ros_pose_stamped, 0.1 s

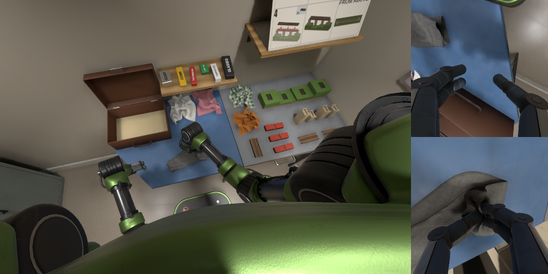R 415 -50 41, -3 -36 -93, -8 -93 36, 0, tips 0 -4 142, 12 10 145, -12 9 145. L 370 270 86, 26 -36 -90, -17 89 -41, 42, tips 0 30 145, 12 -29 147, -12 -29 146. Base. Camera 90 -14 939, 40 -10 -91, -24 -97 0
right_pose: {position: {x: 0.4148, y: -0.0499, z: 0.0407}, orientation: {x: 0.982, y: -0.044, z: -0.009, w: 0.185}}
right_gripper: {position: 0.0000}
right_thumb: {thumb_x: 0.0000, thumb_y: -0.0045, thumb_z: 0.1421}
right_index: {index_x: 0.0115, index_y: 0.0096, index_z: 0.1451}
right_middle: {middle_x: -0.0115, middle_y: 0.0088, middle_z: 0.1447}
left_pose: {position: {x: 0.3699, y: 0.2697, z: 0.0861}, orientation: {x: -0.113, y: 0.967, z: -0.200, w: 0.111}}
left_gripper: {position: 0.0418}
left_thumb: {thumb_x: 0.0000, thumb_y: 0.0301, thumb_z: 0.1454}
left_index: {index_x: 0.0115, index_y: -0.0288, index_z: 0.1466}
left_middle: {middle_x: -0.0115, middle_y: -0.0287, middle_z: 0.1464}
base: {forward: 0.0000, left: 0.0000, turn_left: 0.000}

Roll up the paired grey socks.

right_pose: {position: {x: 0.4147, y: -0.0503, z: 0.0466}, orientation: {x: 0.962, y: -0.043, z: -0.013, w: 0.271}}
right_thumb: {thumb_x: 0.0000, thumb_y: 0.0041, thumb_z: 0.1381}
right_index: {index_x: 0.0115, index_y: 0.0007, index_z: 0.1411}
right_middle: {middle_x: -0.0115, middle_y: 0.0007, middle_z: 0.1414}
left_pose: {position: {x: 0.3699, y: 0.2698, z: 0.0861}, orientation: {x: -0.113, y: 0.967, z: -0.201, w: 0.111}}
left_gripper: {position: 0.0415}
left_thumb: {thumb_x: 0.0000, thumb_y: 0.0297, thumb_z: 0.1454}
left_index: {index_x: 0.0115, index_y: -0.0287, index_z: 0.1470}
left_middle: {middle_x: -0.0115, middle_y: -0.0282, middle_z: 0.1469}
